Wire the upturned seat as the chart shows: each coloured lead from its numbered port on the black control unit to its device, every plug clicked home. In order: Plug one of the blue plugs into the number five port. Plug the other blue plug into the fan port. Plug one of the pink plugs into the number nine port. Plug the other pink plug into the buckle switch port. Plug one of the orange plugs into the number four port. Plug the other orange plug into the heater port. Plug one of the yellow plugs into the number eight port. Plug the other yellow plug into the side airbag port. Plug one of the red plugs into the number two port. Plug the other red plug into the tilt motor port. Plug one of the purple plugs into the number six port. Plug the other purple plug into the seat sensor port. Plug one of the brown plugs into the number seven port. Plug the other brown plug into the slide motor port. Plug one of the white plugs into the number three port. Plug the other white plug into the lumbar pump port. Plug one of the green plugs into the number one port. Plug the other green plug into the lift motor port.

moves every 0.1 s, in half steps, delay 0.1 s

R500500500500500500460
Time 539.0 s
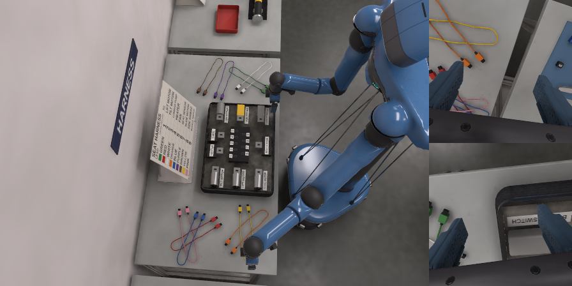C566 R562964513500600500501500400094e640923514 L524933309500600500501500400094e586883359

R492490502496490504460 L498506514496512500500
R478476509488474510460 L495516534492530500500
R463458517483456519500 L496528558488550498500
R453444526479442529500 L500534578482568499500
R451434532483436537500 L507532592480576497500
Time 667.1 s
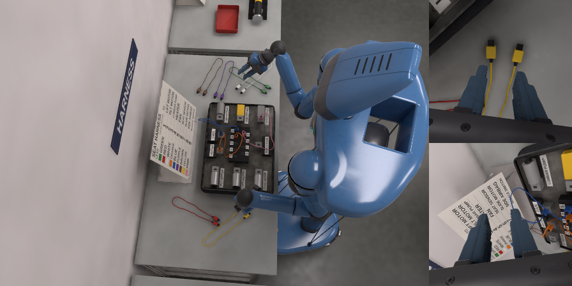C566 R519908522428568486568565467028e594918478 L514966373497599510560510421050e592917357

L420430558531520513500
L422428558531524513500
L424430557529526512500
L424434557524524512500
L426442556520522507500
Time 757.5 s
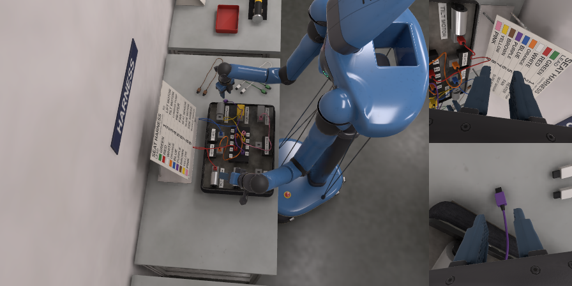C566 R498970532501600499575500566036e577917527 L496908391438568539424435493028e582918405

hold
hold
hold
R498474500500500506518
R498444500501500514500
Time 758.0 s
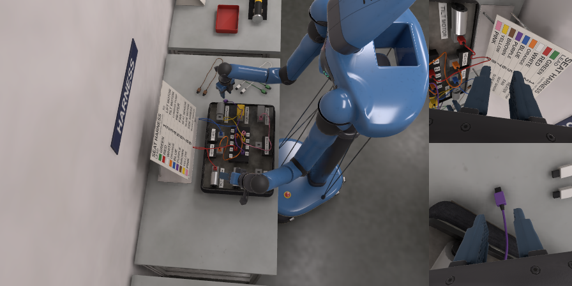C566 R498968532499600499575501566036e578917527 L496908391438568539424435493028e582918405

R500418500501500524500
R500402500504500532500
R502396500504500534500
R502400498502500532500
R498426500501500526500
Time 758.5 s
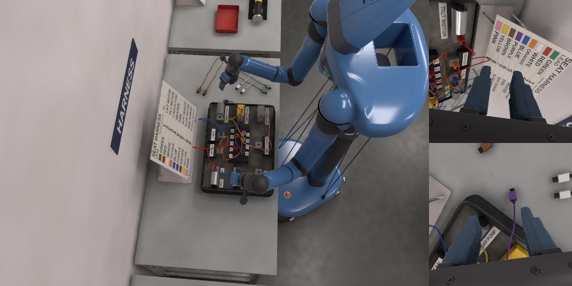C566 R499942532471596502572521566054e588919526 L496907391438568539424435493028e582918405

R496458500501500516500
R498482500500500508500
hold
hold
hold
hold
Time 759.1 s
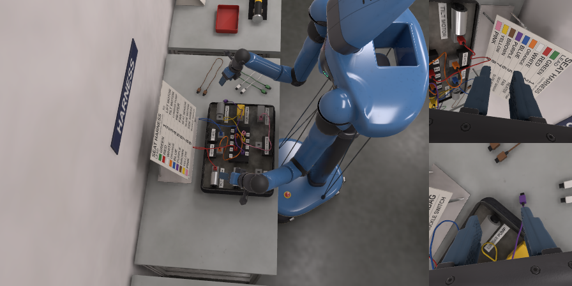C566 R498936532464593502571526566054e590919526 L496908391438568539424435493028e582918405

hold
B500496500
B500485499
B500473499
B500467498
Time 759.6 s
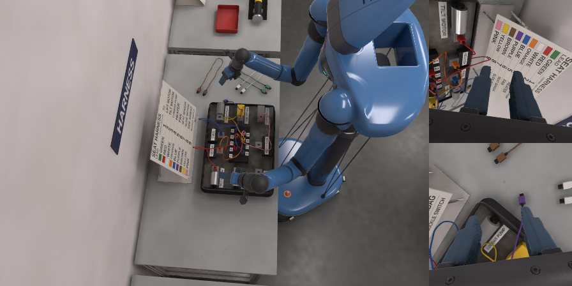C566 R498936535464593503571526566054e590919532 L496908394438568540424435493028e582918412

B500471498
B499482499
hold
hold
hold
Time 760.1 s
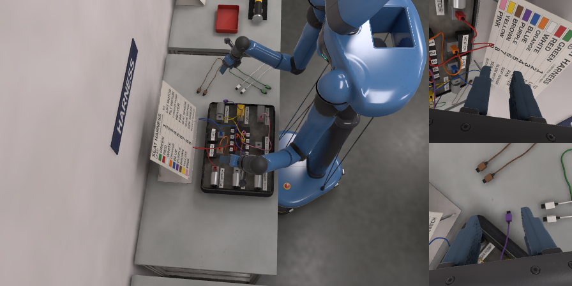C566 R499937550464593501571527565054e591919541 L496907409438569539424435495028e583918420

hold
hold
hold
hold
hold
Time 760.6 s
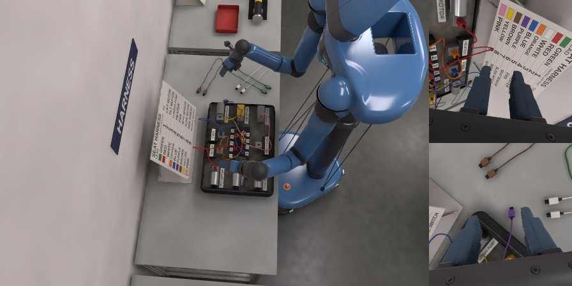C566 R499937548464593502571526566054e591919541 L496907407438568539424435494028e583918420

hold
R501502488502500500484 B500500500
R501522482502498496500
R501548478502494492500
R500574470501488486500
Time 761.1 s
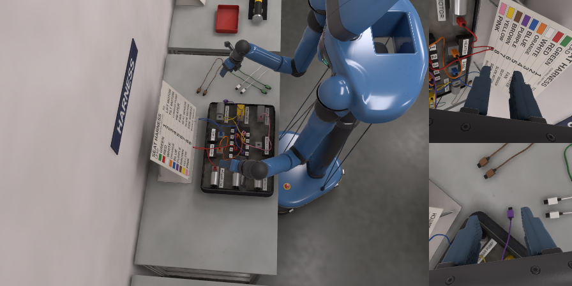C566 R499940545466594503571524567054e591919540 L496908406438568539424435494028e583918420

R504588460503486480500
R503592454505484480500
R501590454505484482500
R502578466503488486500
R503562482502494492500
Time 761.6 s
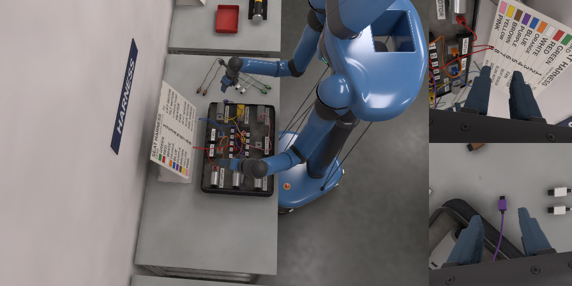C566 R499965534483598503564509577038e588919539 L496908407438568539424435494028e583918420

R502534494
R502510500500498500500
hold
hold
hold
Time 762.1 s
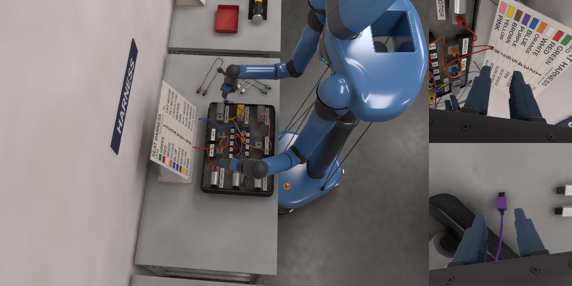C566 R500971533485599503562507578038e588919539 L496907407438568539424435494028e583918420

hold
R500498500
R500498500
hold
hold
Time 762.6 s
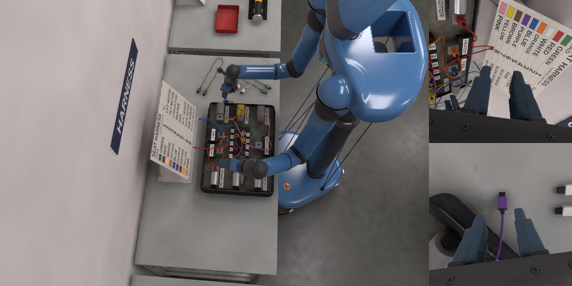C566 R500971532485599503562507578038e588919539 L496908407438568539424435494028e583918420

hold
hold
R498522500491504487494
R498544500482510471500
R496552500480510465500
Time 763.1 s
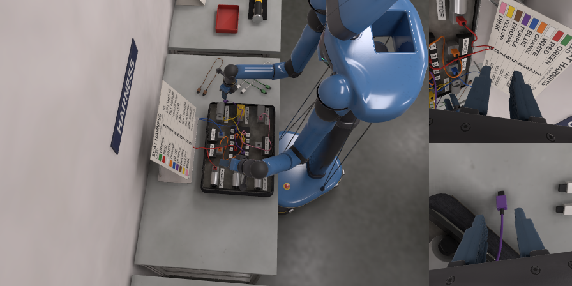C566 R500976532496600497566505575038e582918539 L496907406438568539424435494028e583918420

R496550500482508467500
R496540500489506481500
R496528500
R500520500
R502512500
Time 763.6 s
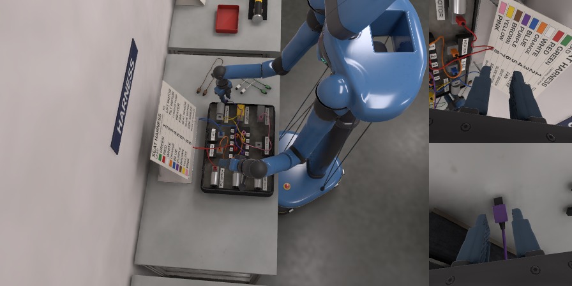C566 R498986533511599488569501572032e571915540 L496908407439568539424435494028e582918420

R502506500
hold
R498500500
hold
hold
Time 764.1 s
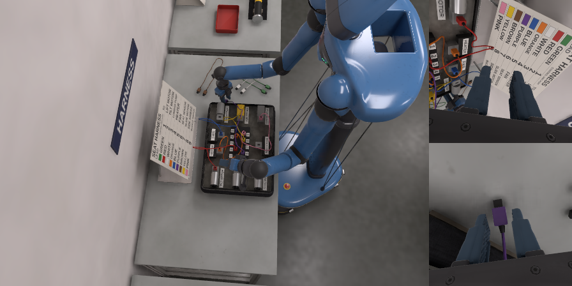C566 R498987532511599488569501572032e571915540 L496908407439568539424435494028e583918420

hold
hold
R502500502
hold
hold
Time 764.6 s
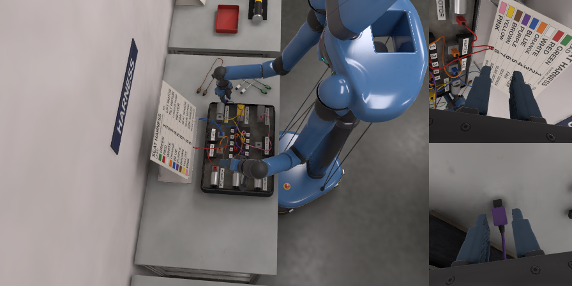C566 R499987533510599488569502572032e571915540 L496908407438568539424435494028e583918420

hold
R498502500503496512503
R498504500506494526500
R500504502506492530500
R498504502506492530500
R498504502508492530500
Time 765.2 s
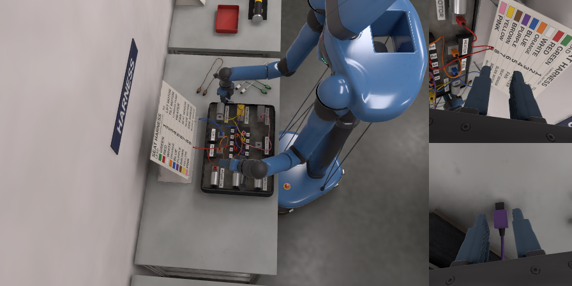C566 R498988533493599492564511576035e582918540 L496908407439568539424435494028e583918420

R496504502508494528465
R498502500503496516500
hold
hold
R500500502500500500500
